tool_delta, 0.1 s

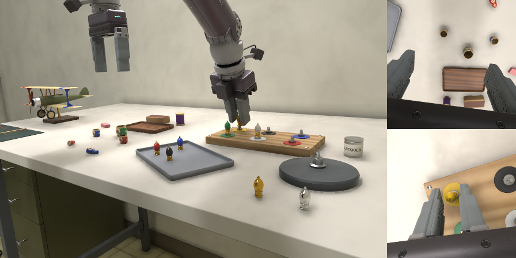R 107 136 733, 19 91 37, 73 12 -68, 24. L -197 -1 738, 0 100 0, -71 0 71, 94. Camera 188, -1 21 98, 100 4 0

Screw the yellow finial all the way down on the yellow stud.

R501500500501500488500 L500500500500500500500
